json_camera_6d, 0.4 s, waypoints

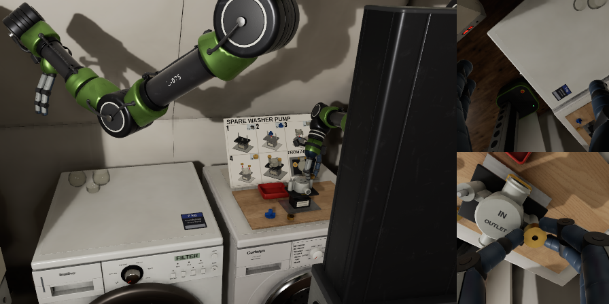R 316 87 1428, 0 89 46, 55 -38 74, 17, tips 0 -18 144, 12 15 145, -12 19 146. L -473 -146 1065, -6 87 48, 45 -41 79, 126, tips 0 75 145, 12 -74 147, -12 -74 147. Base. Camera 772, 3 -92 -40
{"right": {"position": [0.316, 0.087, 1.428], "rotation": [-0.833, -0.254, 0.491, 0.553, -0.378, 0.743], "gripper": 0.017, "thumb": [0.000, -0.018, 0.144], "index": [0.012, 0.015, 0.145], "middle": [-0.012, 0.019, 0.146]}, "left": {"position": [-0.473, -0.146, 1.065], "rotation": [-0.890, -0.269, 0.368, 0.451, -0.408, 0.794], "gripper": 0.126, "thumb": [0.000, 0.075, 0.145], "index": [0.012, -0.074, 0.147], "middle": [-0.012, -0.074, 0.147]}, "base": [0.000, 0.000, 0.000]}

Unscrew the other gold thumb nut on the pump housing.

{"right": {"position": [0.320, 0.089, 1.424], "rotation": [-0.895, 0.148, -0.422, -0.443, -0.422, 0.791], "gripper": 0.003, "thumb": [0.000, -0.007, 0.140], "index": [0.012, 0.010, 0.144], "middle": [-0.012, 0.009, 0.143]}, "left": {"position": [-0.473, -0.146, 1.065], "rotation": [-0.890, -0.269, 0.368, 0.451, -0.408, 0.794], "gripper": 0.126, "thumb": [0.000, 0.075, 0.145], "index": [0.012, -0.074, 0.147], "middle": [-0.012, -0.074, 0.147]}, "base": [0.000, 0.000, 0.000]}
